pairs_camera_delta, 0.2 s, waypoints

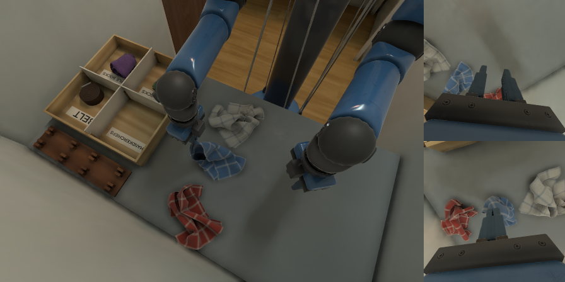R -59 -10 611, 4 39 92, 50 -81 32, 2. L 210 92 528, 2 41 91, 16 90 -41, 32. Base. Camera 731, -4 -37 -93

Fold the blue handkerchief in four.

R: position x=-13 y=-1 z=+19 rotation rx=+0.5 ry=+0.2 rz=-0.1 grip=+3 | L: position x=-6 y=+3 z=+9 rotation rx=+0.8 ry=-1.1 rz=-2.8 | base forward=+0 left=+0 turn_left=+0.0
